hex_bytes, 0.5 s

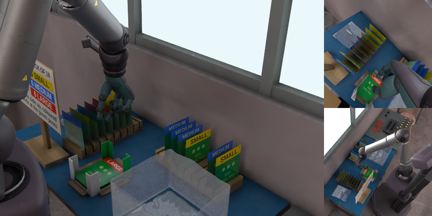R -159 545 956, -40 84 -38, 49 54 68, 12, tips 14 28 124, 15 66 125, 6 44 74, -10 40 66, -22 39 59. Base. Camera 707, 0 48 88, 100 -1 0

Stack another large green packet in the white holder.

8868897D58276C03D6D95800800800800800800800800800800800800800800800800800800
